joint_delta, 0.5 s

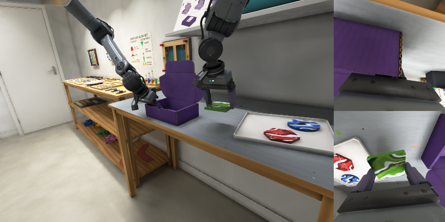R joints 69 54 -115 107 -33 -35 120, 427 -266 896, 34 4 -94, -14 99 -1, 83. L joints 53 23 -123 93 -1 -68 124, 401 85 822, 63 3 -77, -4 100 0, 14. Torso joints 664. Base. Camera -108 -612 1083, 60 74 -31, 76 -65 -9

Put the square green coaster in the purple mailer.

R456344556528341373752490 L505485474486525494505497 B500500500
